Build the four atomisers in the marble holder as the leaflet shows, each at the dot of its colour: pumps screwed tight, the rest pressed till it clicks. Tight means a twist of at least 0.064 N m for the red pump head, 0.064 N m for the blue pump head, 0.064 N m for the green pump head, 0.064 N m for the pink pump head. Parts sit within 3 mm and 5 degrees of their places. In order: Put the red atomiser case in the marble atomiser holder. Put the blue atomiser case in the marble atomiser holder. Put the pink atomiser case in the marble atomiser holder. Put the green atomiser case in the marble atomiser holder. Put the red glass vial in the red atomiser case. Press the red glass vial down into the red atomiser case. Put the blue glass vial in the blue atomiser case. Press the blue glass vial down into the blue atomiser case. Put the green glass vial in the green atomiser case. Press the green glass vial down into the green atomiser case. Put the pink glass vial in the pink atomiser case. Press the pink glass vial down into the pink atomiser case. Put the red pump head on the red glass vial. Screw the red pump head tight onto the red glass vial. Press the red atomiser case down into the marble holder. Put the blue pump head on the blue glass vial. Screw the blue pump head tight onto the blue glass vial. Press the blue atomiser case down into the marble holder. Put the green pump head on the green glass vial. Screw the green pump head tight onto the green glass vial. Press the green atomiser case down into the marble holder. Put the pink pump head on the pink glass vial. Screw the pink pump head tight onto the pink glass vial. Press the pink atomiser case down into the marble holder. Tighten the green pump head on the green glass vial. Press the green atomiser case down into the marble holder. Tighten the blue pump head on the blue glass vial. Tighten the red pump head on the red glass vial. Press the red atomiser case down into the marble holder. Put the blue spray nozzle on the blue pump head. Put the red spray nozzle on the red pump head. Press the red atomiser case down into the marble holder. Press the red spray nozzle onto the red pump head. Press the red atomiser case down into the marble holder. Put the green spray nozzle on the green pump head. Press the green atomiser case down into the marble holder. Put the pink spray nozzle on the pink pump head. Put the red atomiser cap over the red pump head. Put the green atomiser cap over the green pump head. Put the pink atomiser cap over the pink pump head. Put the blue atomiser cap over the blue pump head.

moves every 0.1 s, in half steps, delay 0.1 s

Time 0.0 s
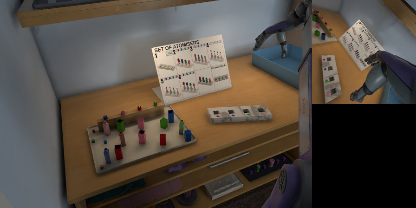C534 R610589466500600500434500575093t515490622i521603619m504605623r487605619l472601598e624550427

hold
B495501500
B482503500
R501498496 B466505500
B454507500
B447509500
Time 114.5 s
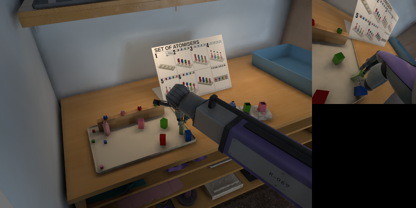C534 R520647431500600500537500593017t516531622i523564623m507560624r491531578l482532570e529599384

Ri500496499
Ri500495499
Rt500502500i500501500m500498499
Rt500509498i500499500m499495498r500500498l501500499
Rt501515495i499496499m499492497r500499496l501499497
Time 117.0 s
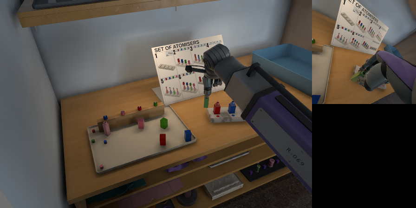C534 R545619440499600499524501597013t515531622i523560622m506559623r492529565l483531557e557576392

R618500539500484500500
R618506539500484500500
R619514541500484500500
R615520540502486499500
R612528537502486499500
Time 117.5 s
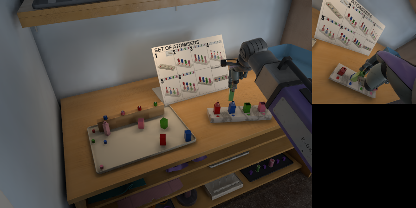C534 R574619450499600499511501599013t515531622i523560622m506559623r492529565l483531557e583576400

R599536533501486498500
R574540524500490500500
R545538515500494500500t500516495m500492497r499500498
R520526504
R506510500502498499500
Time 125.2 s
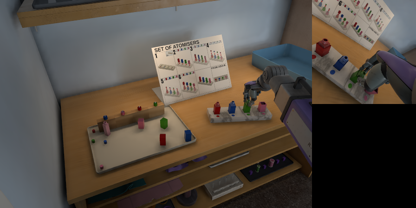C534 R598645459502600504492496600018t515529622i523562623m507561623r492528565l482531556e603598404

Ri500508500m500509499r499502509l500500509
Rt500498500i500504500l500501510
Rt500502500m499501500r500501505l500500504
Rr500501503l500500502
R500492500r500501503l500501502
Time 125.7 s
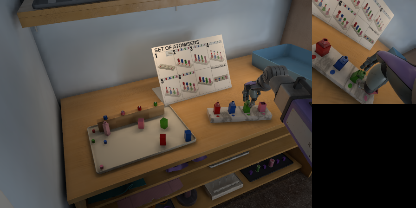C534 R598645459502600504492496600031t515524622i523569623m506571622r492530574l482531565e603598404

R500480500498500501500i500501500r500501504l500501506
R504470495
R509468484495500503500l500501502
R512476474495500503500l500501501
R513486470495500503500
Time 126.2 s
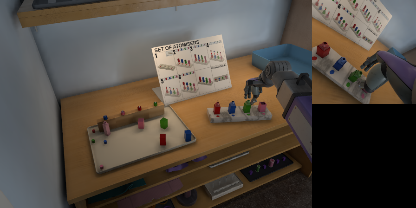C534 R599640457501600502492499600030t515525622i523570623m506571623r492531578l482532570e603594404

R510496474l500500501
R506500485
R502500494
hold
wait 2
R500502500
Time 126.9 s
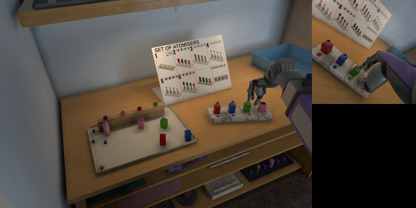C534 R600639453500600500492500600030t515525622i523570623m506571623r492531578l482532570e605593401

R498504499
R498506499
R500506500
R500506500
R501508498
R501512498
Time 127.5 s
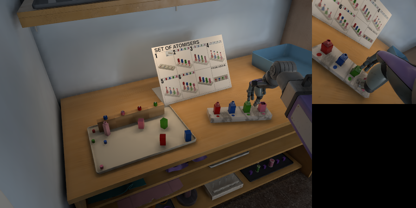C534 R600640453500600500492500600030t515525622i523570623m506571623r492531578l482532570e605593401

Ri501500501
R502516501
R500516500
R500500500500500500500
R500500500498500499500
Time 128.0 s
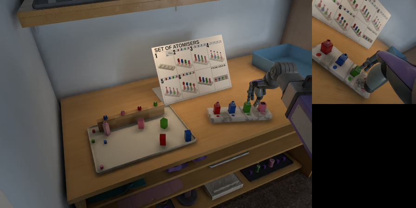C534 R600640453500600502492498600030t515525622i524569623m506571623r492531578l482532570e606594400

hold
hold
Ri499500499
hold
R500500500498500499500
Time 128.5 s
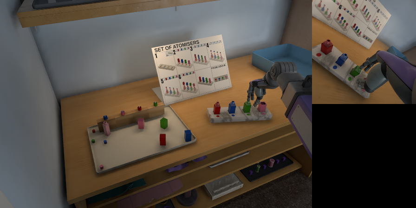C534 R600640453500600501492499600030t515525622i524570623m506571623r492531578l482532570e606594400

R501494498
R501490498498500499500
R500490500
hold
hold
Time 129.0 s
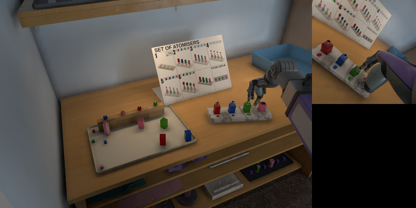C534 R600639453500600500492500600030t515525622i523570623m506571623r492531578l482532570e605593400

hold
R501496498
R501492498
hold
hold
hold
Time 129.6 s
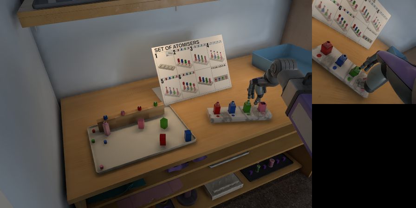C534 R600638453500600500492500600030t515525622i523570622m506571623r492531578l482532570e605592401

hold
Rt500496501i500505501m500496499
Rt500486502i498516500m499485492
Rt500474502i495526498m499473479
Rt500471499i494527495m500472469
Rt500477498i494519496m501482477
Rm501492485
Rt500495499m501497493
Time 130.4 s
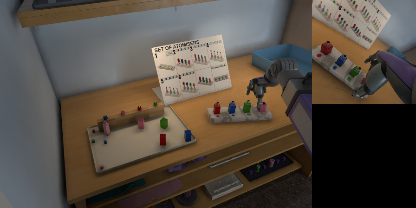C534 R600638453500600500492500600057t515498624i518598620m505541598r492531578l482532570e605592401

hold
R498496499t500502500i500498501
R486486498t500505500i500495502m500500499
R468472497t500509500i500492502
R438466492t500510500i499491503
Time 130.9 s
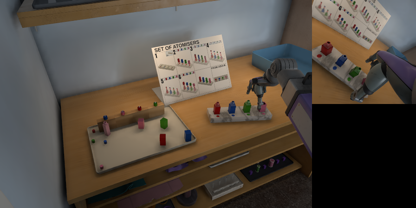C534 R599637453500600500492500600062t515492622i516602619m506536587r492531578l482532570e605591401

R409470490t500511500i499490502
R391478487t500511500
R385484487t500511500i500493502
R383492486499502502500t500509500i500492501
R385496487t500507500i500490501
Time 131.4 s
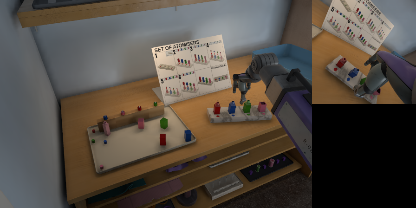C534 R578631450500600500493500600040t515508622i515589622m506536587r492531578l482532570e588586398

R383498486t500505500i500489501
R383500486t500504500i500489500
R383500487500500500500t500504500i500491500
R385500487t500506500
R385498487t500507500i500494500
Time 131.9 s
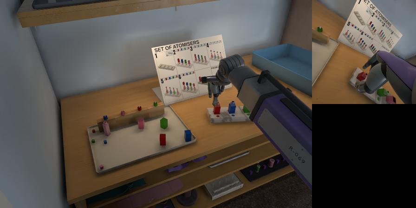C534 R550630447500600500494500600023t515517622i515573623m506536587r492531578l482532570e564586396

R385498487499502502500t500507500i500494500
R387498488t500508500
R385498487t500505500
R385498487i500499500
R385498487t501505498i501494499m500500499r500500498
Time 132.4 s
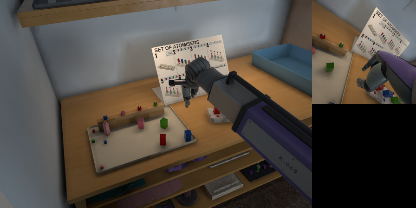C534 R525630444501600500495500600010t515526622i515566623m506536587r492531578l482532570e540585395

R385498487t500502499i500499500m500500499r500500499
R385498487499502502500i500501500m500500501
R385500487m500500501
R385500487
R385498487
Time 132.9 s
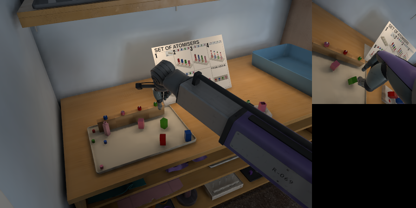C534 R493630440500600499496501600006t515530621i515565623m506536587r492531578l482532570e515585394

R385498487
R387498488
R385498487502502501500
R385500487
R387506488
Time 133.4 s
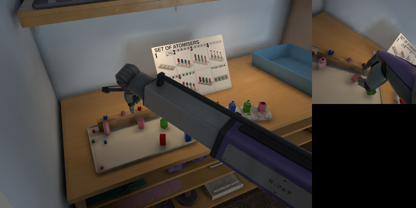C534 R465631437500600500497500600006t515530622i515565623m506536587r492531578l482532570e489584393

R391514487499500502500
R400520487
R426524491
R454524495
R480516498
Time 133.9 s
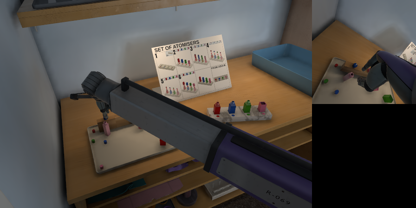C534 R441634434501600500497500600006t515530622i515565623m506536587r492531578l482532570e465587392

R494506498
hold
hold
hold
hold
hold
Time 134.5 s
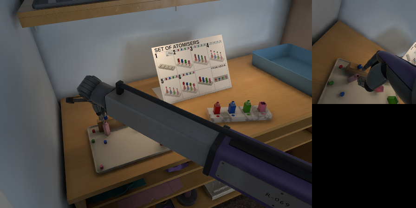C534 R437637433500600500497500600006t515530622i515565623m506536587r492531578l482532570e462590392

R506496502
hold
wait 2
R502478499
R502462499
R502450499
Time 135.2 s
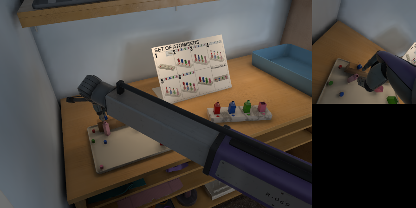C534 R437636434500600500497500600006t515530622i515565623m506536587r492531578l482532570e463589392

R502456501
R502470501
hold
hold
R504514499500502500500
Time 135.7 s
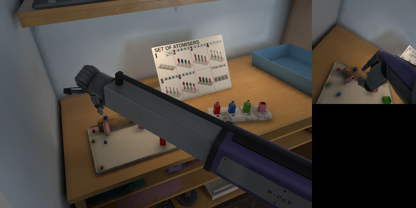C534 R437628434500600500497500600006t515530622i515565623m506536587r492531578l482532570e462582392

R504532499
R504544499
R502538499
R502522499
hold
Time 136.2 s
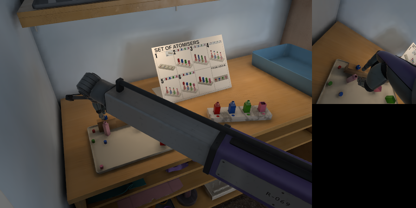C534 R437635433500600500498500600006t515530622i515565623m506536587r492531578l482532570e463588392

hold
hold
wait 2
B500502500
B501503500
B501504500
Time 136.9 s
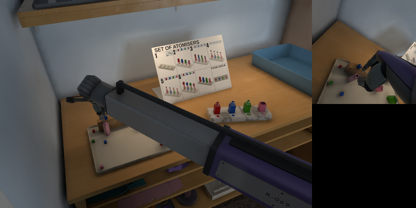C534 R437637433500600500498500600006t515530622i515565623m506536587r492531578l482532570e462589391

B501505500
B502506500
B502507500
B502508500
B502509500
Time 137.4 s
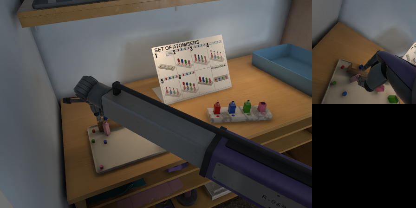C534 R434637432500600500498500600006t515530622i515565623m506536587r492531578l482532570e460589390

B503510500
B503510500
B502510500
B502510500
B503511500
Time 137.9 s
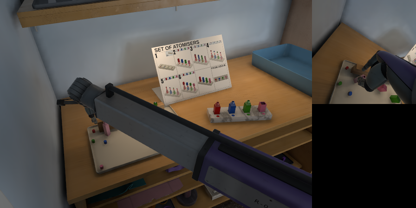C534 R430637430500600500498500600006t515530622i515565623m506536587r492531578l482532570e455589388

B503511500
B503511500
B503511500
B503510500
B502509500
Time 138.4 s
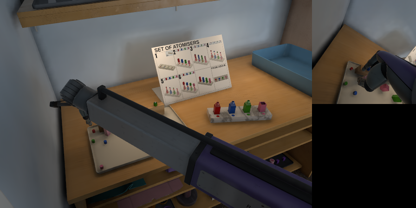C534 R425637427500600500498500600006t515530622i515565623m506536587r492531578l482532570e450589385

B502509500
B502509500
B502507500
B502506500
R504498501 B501505500
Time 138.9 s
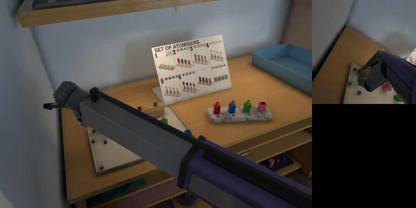C534 R421637425500600500498500600006t515530622i515565623m506536587r492531578l482532570e446589383

B501505500
hold
B501502500
hold
hold
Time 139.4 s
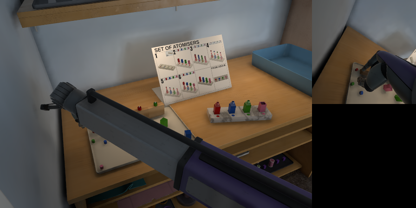C534 R419637424500600500498500600006t515530622i515565623m506536587r492531578l482532570e444589382

B500501500
B500503500
B501504500
B501504500
B501504500
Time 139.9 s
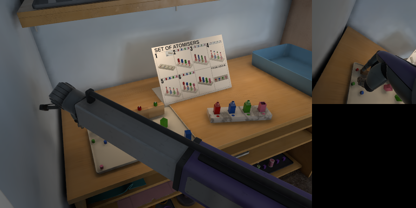C534 R418637423500600500498500600006t515530622i515565623m506536587r492531578l482532570e443589382

B501505500
B501505500
B501505500
B501505500
B501504500
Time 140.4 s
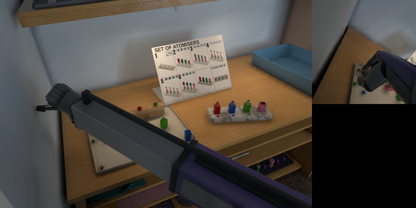C534 R416637422500600500498500600006t515530622i515565623m506536587r492531578l482532570e441590381

B501503500
hold
B501501500
hold
hold
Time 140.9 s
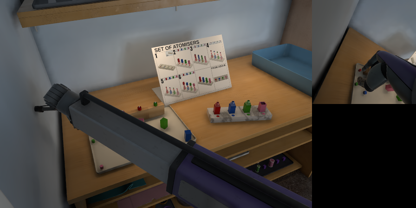C534 R415637422500600500498500600006t515530622i515565623m506536587r492531578l482532570e440590380

hold
R502496499500500500500
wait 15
Rt500496502i500506501m500502504
Rt499484503i502518500m499513519
Rt500472502i503530498m498532532
Rt500469499i505527497m500551530
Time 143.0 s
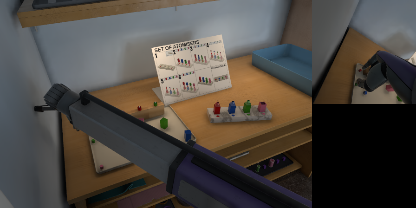C534 R415637422499600500498500600024t515521624i516576623m505543599r492531578l482532570e440589380

Rt501477498i506520496m501554517
Ri505511497m501538505
Rt500493499m501520500
hold
R504496499t500499499i501499500m500499499
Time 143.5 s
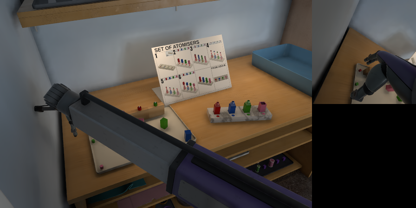C534 R415637422499600500498500600093t515492622i523603619m506603623r492531578l482532570e440589380

R510490503500506500500t500505500i501496502m500493500
R519482508500514500500t500509500i500493503m500490500
R533478516500524500500t500510500i500491503m500489500
R546482522500532500500t500511500i500492502m500489500
R557488527500536500500t500511500i500492502m500489500
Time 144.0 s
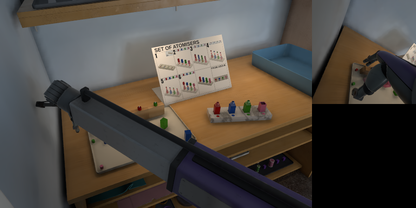C534 R418634424499600500508500600079t515500622i524595622m506593623r492531578l482532570e441587381

R560492530500538500500t500511500i500491501m500489500
R562498531501538498500t500509500i500490501m500489500
R560504530501538498500t500506500i500489500m500489500
R555516527501538498500t500505500i500490500m500489500
R550522523501536498500t500505500i500491500m500494500
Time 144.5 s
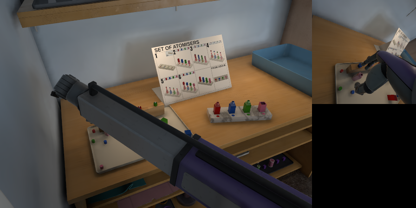C534 R431634430499600500536500593052t515513622i524582623m506577623r492531578l482532570e445587388

R533526514501528498500t500506500i500492500m500494500
R519524508500518500500t500507500i500494500
R508514502t499508500i500495500
Rt500499499i500496499m500498499
Rt500505498i500494499m500496499r500499498l500500499
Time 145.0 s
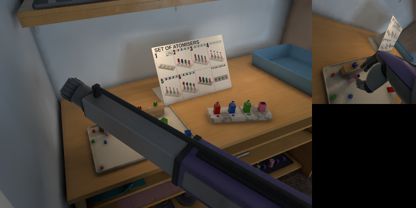C534 R438639434500600500554500584032t515522622i524570623m506568623r492531578l482532570e446592392

Rt500503500i500499500m500501500r499500500l500500501
Rt500504500m500499500l500500501
R502504501t500508499i499498500m500497499r500500497l501500499
R502518501498500499500t500501500i500501500m500501500r501500500l501500501
R502528501
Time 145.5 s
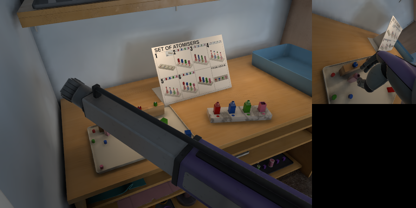C534 R438640434500600500554500584024t515527622i524567623m506566622r491531578l482532570e446592392

R502530501r500500501
R502524499
R502520499
R502512499
hold
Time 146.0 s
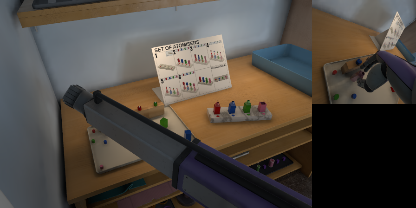C534 R438646434500600500554500584026t515527622i524568623m506568623r492531578l482532571e445598393

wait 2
Rt500503500i500497500m500497500
Rt500505500i500495500m500496500
Rm500496500
Rt500504500i500495499m500496500
Rt500504500i500495499m500496500
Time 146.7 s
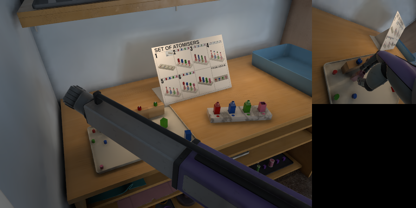C534 R438647434500600500554500584018t515531622i524564623m506564623r492531578l482532571e445598393

Rt500499500m500496500
Rt500501500i500502501m501500500
Rt501508497i499500500m500498499r500500498l500500499
Rt502516495i499496499m500495498r500499496l501499497
Rt502517493i499493498m499492496l502499496
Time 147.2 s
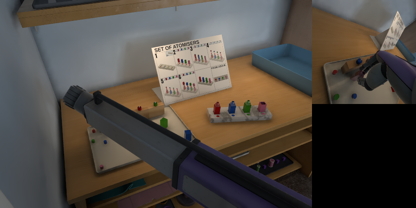C534 R438647434500600500554500584016t515532622i524563623m507562623r492531578l482532570e445598393

Rt501515495i499492498r500499496l502499496
Ri499491498m499490496r500499496l502500496
R502498501m500491497r500499496l501499496
Rr500499496l501499496
Ri498493498r500499496l501499496
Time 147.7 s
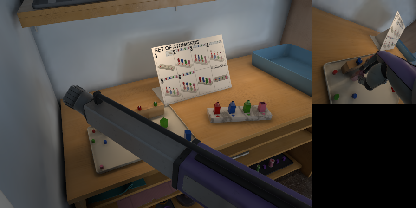C534 R438647434500600500554500584013t515534622i524562623m506561622r492530573l484531564e445598393

R502496499t501511496i499495499m500494498r500499496
R502476499i499496499r500499496l500500498
R502450499r500499496
R502416501t501510497r500499496l500501499
R506396502
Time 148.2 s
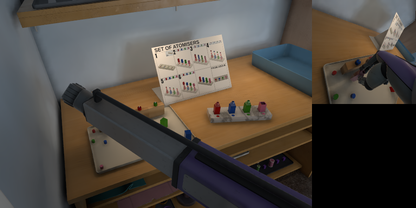C534 R438643434500600499554500584013t515534622i524562623m507562623r492528568l483530559e445595393

R522392502500498500500
R544404505500496500500r500501498l500501499
R576430510500492500500t501512496i499495499m499493497
R600454513500490500500r500501498
R617476514500488500500r499501498
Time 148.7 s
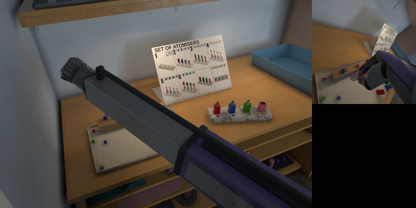C534 R445621435500600500552500585014t515533622i524562623m507562623r492528565l483531557e453576393

R621484513500490500500t501514495i499494499m500492497l501500500
R621492515500490500500t501516494i499493498m500492496
R621496515500490500500
R621498515500488500500
R623498513502490499500i498489497m500496498
